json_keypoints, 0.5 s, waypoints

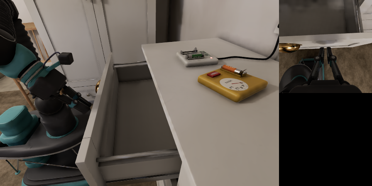R 349 -265 158, 59 0 -81, -1 -100 -1, 8. Camera 502 -587 409, 4 82 -57, 99 -9 -6
{"arm": {"points": [278.3, -264.8, 254.6, 349.5, -250.8, 158.0, 349.3, -278.6, 157.8]}}

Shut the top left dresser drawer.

{"arm": {"points": [281.3, -264.0, 252.4, 352.1, -249.8, 155.5, 351.9, -278.7, 155.4]}}
